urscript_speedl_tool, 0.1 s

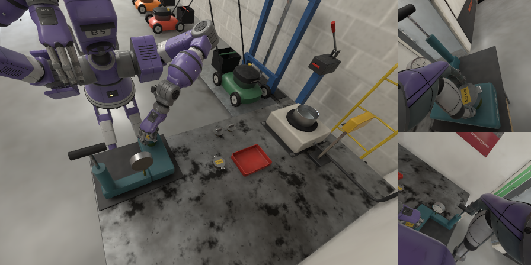R -308 308 471, -2 100 6, 45 6 -89, 96, tips 15 -12 123, 21 106 124, 4 106 125, -13 107 122. L -143 649 509, 0 100 1, 58 -1 81, 48, tips 17 -15 125, 24 -78 125, 6 -77 125, -10 -42 56. Camera 753, 8 76 65, 99 -10 0

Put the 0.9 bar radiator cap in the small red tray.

speedl(in_tool([0.000, 0.000, 0.000, 0.00, 0.00, 0.00]), a=5) # right
rq_move(0) # right
set_thumb([0.000, 0.000, 0.000]) # right
set_index([0.000, 0.000, 0.000]) # right
set_middle([0.000, 0.000, 0.000]) # right
set_ring([0.000, 0.000, 0.000]) # right
speedl(in_tool([-0.013, 0.007, -0.072, 0.00, 0.00, 0.00]), a=5) # left
rq_move(168) # left
set_thumb([0.000, 0.000, 0.000]) # left
set_index([0.000, 0.000, 0.000]) # left
set_middle([0.000, 0.000, 0.000]) # left
set_ring([0.000, 0.000, 0.000]) # left
